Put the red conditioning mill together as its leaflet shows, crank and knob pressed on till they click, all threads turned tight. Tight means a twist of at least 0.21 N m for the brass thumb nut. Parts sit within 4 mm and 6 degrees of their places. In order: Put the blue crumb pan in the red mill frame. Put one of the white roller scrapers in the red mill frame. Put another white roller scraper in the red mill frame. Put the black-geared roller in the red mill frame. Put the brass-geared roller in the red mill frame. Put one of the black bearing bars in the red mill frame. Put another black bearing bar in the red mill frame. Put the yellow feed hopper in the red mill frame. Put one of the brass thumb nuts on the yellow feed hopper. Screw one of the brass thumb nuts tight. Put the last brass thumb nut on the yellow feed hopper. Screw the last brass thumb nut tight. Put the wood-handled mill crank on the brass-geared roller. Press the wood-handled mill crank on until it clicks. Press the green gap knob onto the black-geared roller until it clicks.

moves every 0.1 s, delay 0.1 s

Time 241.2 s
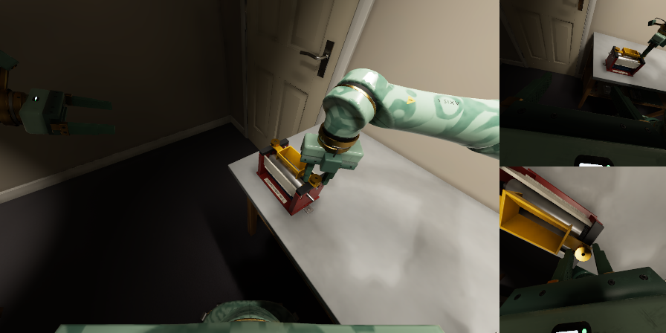C551 R542591313500600500600500500036e610539288 L416562341578544545550499413111e363545244 E500550

R500499499500441501500
R500499500499441501500
R500499500499440500500
R500499500500440500500
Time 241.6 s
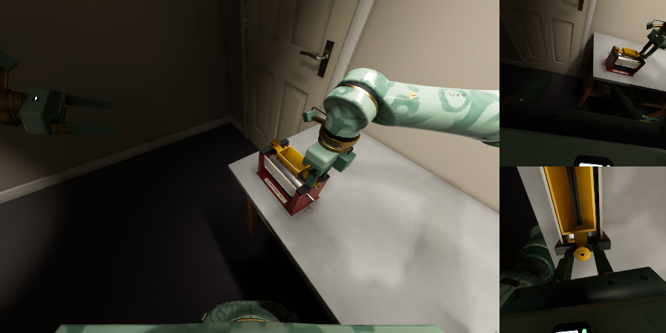C551 R542591313500600500565500576036e610534288 L416562341578544545550499413111e363545244 E500550

R500499499500441500500
R501499499499441500500
R501499500499440500500
R500499500499440501500
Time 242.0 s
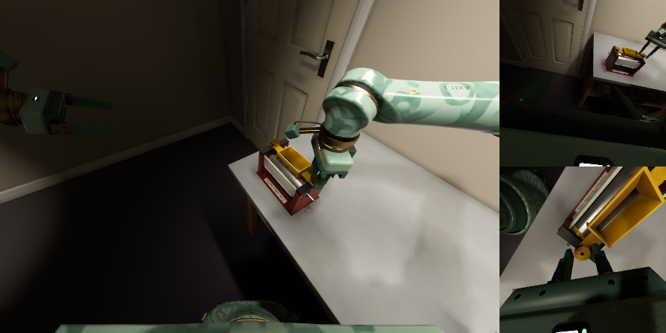C551 R542590313501600500483500599036e609529287 L416562341578544545550499413111e363545244 E500550

R500500499499440501500
R500500499499441500500
R500499500500441500500
R500499500500445500464
